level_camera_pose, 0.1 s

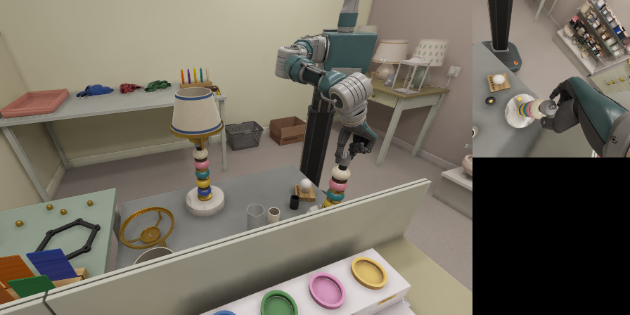R 324 364 594, -12 99 -9, 85 15 50, 28, tips 15 17 125, 16 76 125, 7 44 74, -10 40 66, -21 39 60. Base. Camera 659, -1 52 86, 100 1 0
R581591398488599491585515550028t500500500i500500500m500500500r500500500l500500500 B500500500

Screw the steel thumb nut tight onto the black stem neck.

R581591399493599485548516586028t500499500m500500499l500500499
